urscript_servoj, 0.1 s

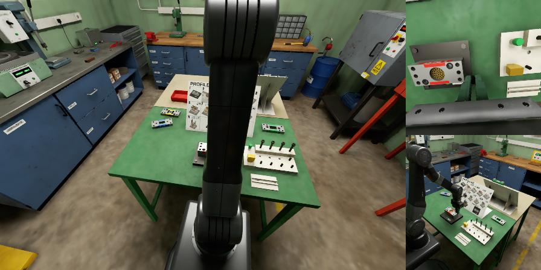R joints -7 25 108 -1 47 6, 430 -23 976, 0 -1 -100, 2 -100 1, 8. Torso joints 493. Base. Camera -89 15 1538, 70 13 -70, 18 -98 0
servoj([-0.1195, 0.4419, 1.8922, -0.0118, 0.8121, 0.1076])
rq_move(235)
set_torso([0.493])
set_base([0.000, 0.000, 0.0000])

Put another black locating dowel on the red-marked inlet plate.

servoj([-0.2793, 0.4215, 1.9015, 0.0015, 0.8235, 0.2575])
rq_move(254)
set_base([0.000, 0.000, -0.0002])
